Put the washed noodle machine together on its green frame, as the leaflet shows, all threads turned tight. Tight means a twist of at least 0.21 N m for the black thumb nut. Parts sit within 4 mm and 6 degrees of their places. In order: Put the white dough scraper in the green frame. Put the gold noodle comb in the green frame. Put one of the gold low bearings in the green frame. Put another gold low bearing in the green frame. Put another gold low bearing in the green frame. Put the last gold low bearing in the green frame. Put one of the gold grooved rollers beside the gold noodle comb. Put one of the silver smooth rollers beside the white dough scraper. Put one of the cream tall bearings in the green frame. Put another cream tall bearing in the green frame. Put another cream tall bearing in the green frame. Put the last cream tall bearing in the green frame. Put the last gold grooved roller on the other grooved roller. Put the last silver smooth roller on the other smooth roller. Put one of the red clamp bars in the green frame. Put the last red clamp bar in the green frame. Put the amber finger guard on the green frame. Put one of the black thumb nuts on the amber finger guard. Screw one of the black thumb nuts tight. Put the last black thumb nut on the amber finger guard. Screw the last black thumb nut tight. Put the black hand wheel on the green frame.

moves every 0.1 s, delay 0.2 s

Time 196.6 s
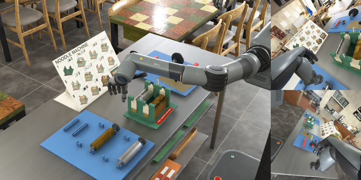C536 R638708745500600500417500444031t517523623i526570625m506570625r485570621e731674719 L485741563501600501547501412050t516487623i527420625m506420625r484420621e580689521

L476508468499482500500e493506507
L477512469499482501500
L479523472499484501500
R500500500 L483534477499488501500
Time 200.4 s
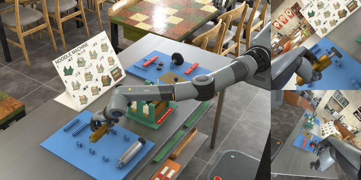C536 R638708745500600500417500444031t517523623i526570625m506570625r485570621e731674719 L467768539500600500581500442033t516478623i526429624m506428625r485428621e573704528

L514452511
L526462521
L535475529
L540484533500499500500
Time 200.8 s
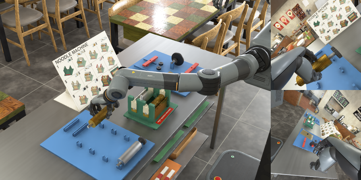C536 R638708745500600500417500444031t517523623i526570625m506570625r485570621e731674719 L469746541499600500581501442033t516478623i526429624m506428625r485428621e577694524

L542490535
L541490535
L541489535501499499500e525470499
L541489534
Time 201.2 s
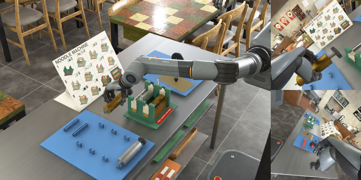C536 R638708745500600500417500444031t517523623i526570625m506570625r485570621e731674719 L486739554499600499582500443033t516478623i526429624m506428625r485428621e590676517

L541488534
L541488534500499500500
L540488534
L540489534
